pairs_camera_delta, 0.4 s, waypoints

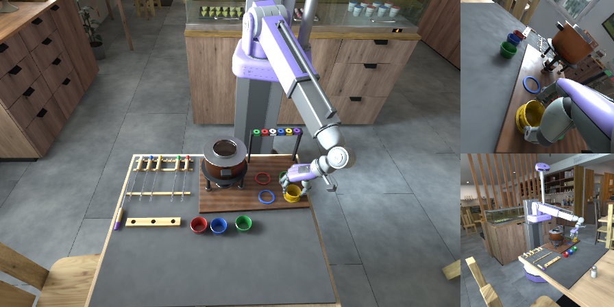R 230 139 954, -2 69 72, -96 -21 17, 45, tips 15 15 122, 24 74 123, 6 75 123, -8 28 64, -17 31 56. Base. Camera 841, 3 -69 -72

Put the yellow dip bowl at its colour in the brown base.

position x=+0 y=+1 z=+2 grip=-13 thumb thumb_x=+0 thumb_y=-1 thumb_z=+0 index index_x=+0 index_y=-1 index_z=+0 middle middle_x=+0 middle_y=-1 middle_z=+0 ring ring_x=+0 ring_y=+0 ring_z=-1 little little_x=+0 little_y=+0 little_z=+0
